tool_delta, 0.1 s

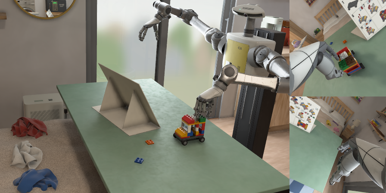R 59 421 2320, 0 100 0, -92 0 -38, 104, tips 9 -10 133, 25 112 135, 6 113 135, -11 113 131. L 313 614 1455, -1 100 -2, 89 2 45, 24, tips 14 -23 134, 18 -79 135, 7 -47 71, -11 -46 63. Base. Camera 749, 2 34 94, 100 -6 0

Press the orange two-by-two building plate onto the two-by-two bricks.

R500500500t500500500i500500500m500500500r500500500 L500500479500500500501t500501500i499500500m500500507r500501506 B500500500
